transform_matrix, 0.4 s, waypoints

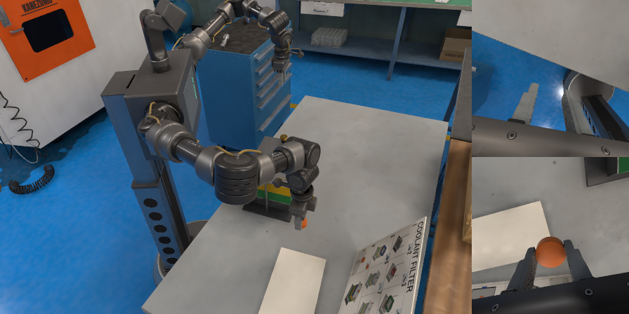R 494 -393 168, 0 0 -100, 38 93 0, 39. L 499 360 277, 0 0 -100, -35 -94 0, 35. Base. Camera 379 -1093 1041, -7 76 -64, 100 2 -9
right matrix: -0.926 0.378 0.002 0.494 0.378 0.926 0.004 -0.393 -0.001 0.004 -1.000 0.168; gripper: 0.039
left matrix: 0.938 -0.347 -0.003 0.499 -0.347 -0.938 0.000 0.360 -0.003 0.001 -1.000 0.277; gripper: 0.035
base: 0.000 0.000 0.000

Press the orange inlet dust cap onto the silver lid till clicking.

right matrix: -0.926 0.379 0.001 0.506 0.379 0.925 0.003 -0.267 0.000 0.003 -1.000 0.248; gripper: 0.000
left matrix: 0.938 -0.347 -0.003 0.499 -0.347 -0.938 0.000 0.360 -0.002 0.001 -1.000 0.277
